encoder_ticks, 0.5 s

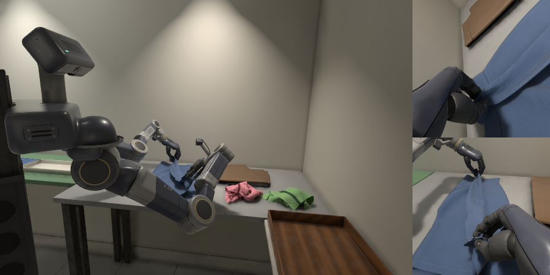R joints 21 58 -50 68 90 -80 -1, 517 14 869, -51 47 -72, 68 73 -1, 0, tips 15 44 122, 23 58 126, 4 57 126, -12 50 122, -28 52 109. L joints 7 71 52 47 -12 -90 -80, 658 370 830, 8 6 -100, -78 62 -3, 0, tips 18 -46 121, 16 -62 126, 4 -58 125, -12 -53 122, -28 -54 109. Torso joints 451. Base. Camera -60 -797 1259, 63 75 -21, 77 -64 2
2288,2712,1481,2822,3077,1138,2036,0,15,44,122,23,58,126,4,57,126,-12,50,122,-28,52,109,2130,2854,2639,2588,1910,1020,1140,0,18,-46,121,16,-62,126,4,-58,125,-12,-53,122,-28,-54,109,451,0,0,2048

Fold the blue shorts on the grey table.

2283,2708,1494,2733,3086,1128,1943,0,20,74,106,20,36,116,5,45,120,-12,51,122,-28,52,109,2121,2849,2629,2565,1902,1056,1155,0,20,-72,106,20,-38,116,5,-48,121,-12,-53,122,-27,-55,109,451,0,0,2048
